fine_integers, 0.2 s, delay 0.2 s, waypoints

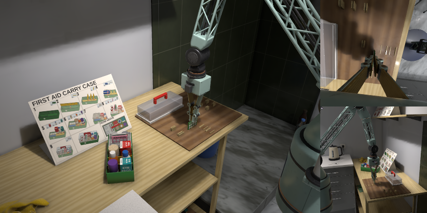R 606 100 71, 0 0 -100, -100 0 0, 3. Camera -123 1015 847, 62 -58 -52, -69 -73 0
60557,10029,7122,22194,-22229,29,290

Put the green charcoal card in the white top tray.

60559,10027,7822,22212,-22255,60,6
